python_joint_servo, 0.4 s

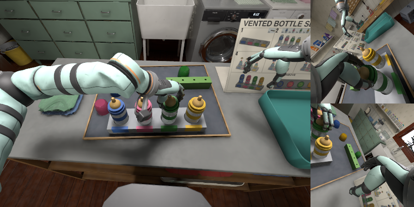R joints 63 95 -39 119 117 -70 29, 469 -282 214, 0 0 -100, 82 57 0, 63, tips 12 2 104, 18 77 105, 3 77 105. L joints 77 46 -58 127 77 -74 59, 411 -28 148, 12 -14 -98, -49 86 -18, 44, tips 13 -9 105, 18 -65 105, 4 -66 106. Torso joints 219. Base. Head 3 45. Camera 153 4 492, 59 4 -81, 6 -100 -1
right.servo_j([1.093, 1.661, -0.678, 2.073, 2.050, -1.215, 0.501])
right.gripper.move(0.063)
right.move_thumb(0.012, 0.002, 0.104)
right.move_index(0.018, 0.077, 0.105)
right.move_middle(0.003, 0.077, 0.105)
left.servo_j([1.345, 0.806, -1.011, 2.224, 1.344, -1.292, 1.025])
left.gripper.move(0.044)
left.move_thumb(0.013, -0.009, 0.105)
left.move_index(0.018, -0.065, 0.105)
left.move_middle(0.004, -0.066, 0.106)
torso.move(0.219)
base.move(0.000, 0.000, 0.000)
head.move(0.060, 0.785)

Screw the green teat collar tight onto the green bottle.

right.servo_j([1.093, 1.660, -0.678, 2.074, 2.050, -1.215, 0.501])
right.move_thumb(0.011, 0.001, 0.104)
right.move_index(0.018, 0.076, 0.105)
right.move_middle(0.003, 0.078, 0.105)
left.servo_j([1.462, 0.765, -1.077, 2.139, 1.517, -1.391, 1.046])
left.gripper.move(0.029)
left.move_thumb(0.014, -0.026, 0.103)
left.move_index(0.018, -0.054, 0.103)
left.move_middle(0.003, -0.059, 0.104)
